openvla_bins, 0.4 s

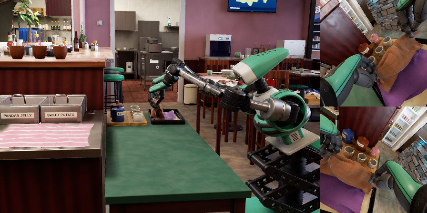R -12 -55 2080, -6 100 5, -100 -6 -5, 0, tips 11 54 121, 20 43 123, 3 64 125, -12 49 121, -27 50 109. L -22 -7 1909, -6 97 25, 95 13 -29, 0, tips 22 -46 118, 21 -62 123, 6 -42 123, -13 -47 121, -28 -49 109. Base. Camera 432, 2 -98 -18

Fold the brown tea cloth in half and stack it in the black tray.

128 129 128 128 128 128 0 128 128 128 128 128 128 128 128 128 128 128 128 128 128 128 128 129 128 128 128 128 0 128 128 128 128 128 128 128 128 128 128 128 128 128 128 128 128 128 128
